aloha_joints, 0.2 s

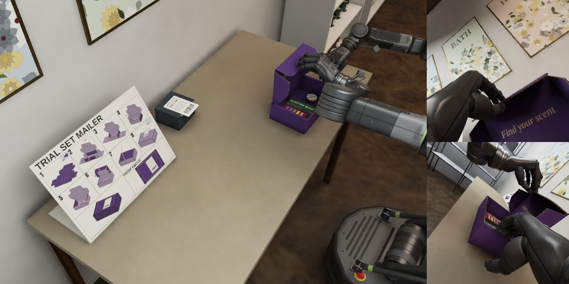R joints 54 45 -47 75 120 -69 -75, 526 -186 71, 6 44 -90, 11 89 44, 60, tips 15 9 124, 21 84 126, 4 84 125, -13 84 122, -27 87 110. L joints 98 11 -119 103 -16 -98 118, 589 -14 222, 92 -1 -39, -39 0 -92, 1, tips 15 -37 125, 22 -53 126, 5 -54 124, -13 -52 122, -27 -48 109. Torso joints 244. Base. Camera 124 1159 1089, 41 -55 -73, -80 -60 0
[1.708, 0.191, -2.084, 1.795, -0.272, -1.715, 2.055, 0.01, 0.015, -0.037, 0.125, 0.022, -0.053, 0.126, 0.005, -0.054, 0.124, -0.013, -0.052, 0.122, -0.027, -0.048, 0.109, 0.942, 0.783, -0.813, 1.310, 2.092, -1.205, -1.310, 0.62, 0.015, 0.009, 0.124, 0.021, 0.084, 0.126, 0.004, 0.084, 0.125, -0.013, 0.084, 0.122, -0.027, 0.087, 0.110, 0.244, 0.000, 0.000, 0.000]

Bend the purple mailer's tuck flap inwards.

[1.703, 0.191, -2.079, 1.791, -0.251, -1.700, 2.051, 0.02, 0.016, -0.037, 0.125, 0.023, -0.054, 0.126, 0.005, -0.055, 0.124, -0.013, -0.053, 0.122, -0.028, -0.049, 0.108, 0.945, 0.779, -0.826, 1.305, 2.076, -1.209, -1.306, 0.59, 0.015, 0.009, 0.124, 0.021, 0.084, 0.125, 0.005, 0.079, 0.125, -0.013, 0.085, 0.122, -0.027, 0.087, 0.110, 0.243, 0.000, 0.000, 0.000]
